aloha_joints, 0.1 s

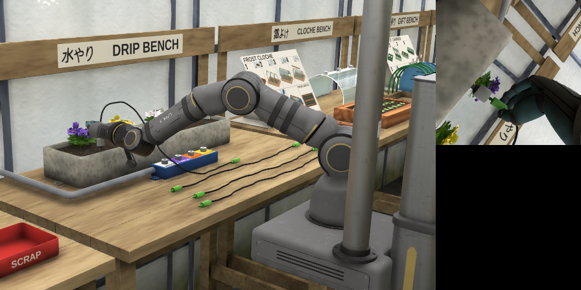R joints -22 56 -7 69 -140 44 72, 751 102 156, 71 -70 -4, 70 70 15, 7, tips 11 29 104, 21 49 106, 5 48 105. Torso joints 497. Base. Camera -544 1264 580, 58 -77 -26, -79 -61 3
[-0.393, 0.986, -0.126, 1.212, -2.437, 0.765, 1.257, 0.08, 0.011, 0.029, 0.104, 0.021, 0.049, 0.106, 0.005, 0.048, 0.105, 0.497, 0.000, 0.000, 0.000]

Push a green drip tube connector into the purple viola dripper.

[-0.392, 1.002, -0.126, 1.208, -2.441, 0.771, 1.265, 0.00, 0.014, 0.048, 0.097, 0.018, 0.039, 0.102, 0.004, 0.040, 0.101, 0.497, 0.000, 0.000, 0.000]
